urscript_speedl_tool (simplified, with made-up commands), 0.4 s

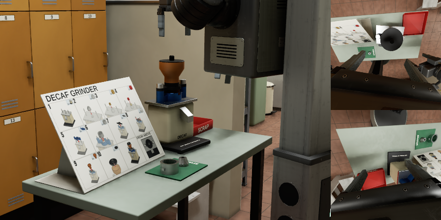R 218 267 1814, -14 96 -26, -42 -29 -86, 110. L 35 92 1719, 0 100 0, 77 0 64, 110. Base. Camera 510, 0 21 98, 100 0 0

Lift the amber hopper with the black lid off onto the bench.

right: speedl(in_tool([-0.029, -0.037, -0.050, 0.43, 0.03, -0.12]), a=5)
right: rq_move(0)
left: speedl(in_tool([0.000, 0.000, 0.000, 0.00, 0.00, 0.00]), a=5)
left: rq_move(0)
set_base([0.000, 0.000, 0.000])
